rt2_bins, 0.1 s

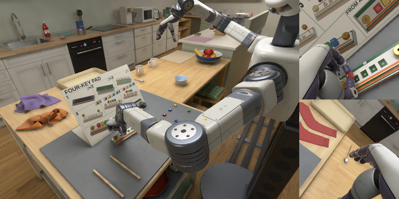R 616 -108 402, 0 0 -100, 100 0 0, 96, tips 15 -12 123, 21 106 124, 4 106 125, -13 107 122, -28 104 102. L 585 395 46, 0 0 -100, -98 22 0, 3, tips 18 -33 107, 19 -58 109, 6 -44 66, -10 -41 59, -22 -41 54. Base. Camera 99 828 633, 49 -70 -53, -83 -56 -3

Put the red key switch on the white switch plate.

0 128 128 128 128 128 128 0 128 128 128 128 128 128 128 128 128 128 128 128 128 128 128 129 128 128 128 128 128 255 128 128 128 128 128 128 128 128 128 128 128 128 128 128 128 128 128 128
